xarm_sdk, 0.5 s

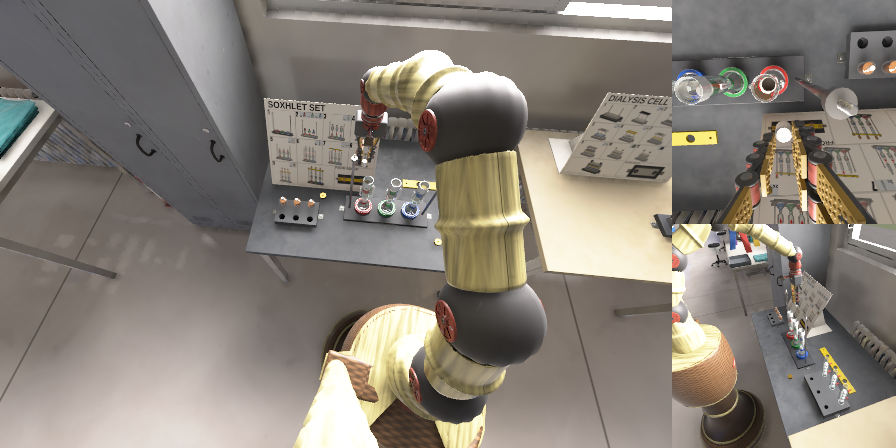R 626 285 1016, 1 1 -100, -19 98 1, 19. Base. Camera 37 213 1736, 40 12 -91, 29 -96 0
arm.set_servo_cartesian([626.2, 284.9, 1016.0, 179.6, 0.8, -168.9])
arm.set_gripper_position(120)
base.move(0.0, 0.0, 0.0)

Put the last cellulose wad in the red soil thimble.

arm.set_servo_cartesian([583.5, 253.1, 1005.7, 180.0, 0.2, -168.9])
arm.set_gripper_position(96)
base.move(-0.1, 0.0, 0.0)
